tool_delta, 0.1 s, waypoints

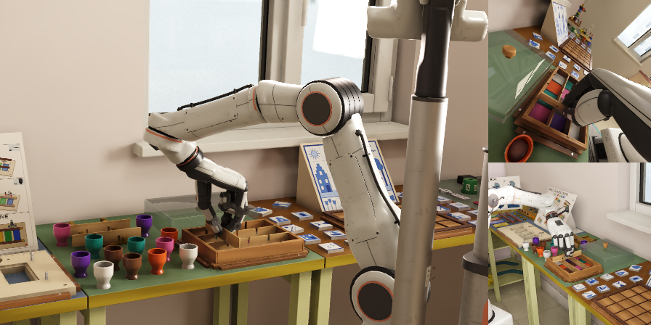R -30 541 1687, 8 100 6, 88 -10 47, 0, tips 21 58 176, 33 76 178, 8 77 178, -15 61 79, -31 59 72. Base. Camera 1382, 1 22 98, 100 -4 0

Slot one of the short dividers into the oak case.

R500499505500500500500t502529487i497484493m500485493r500501500l501499501 B500499500
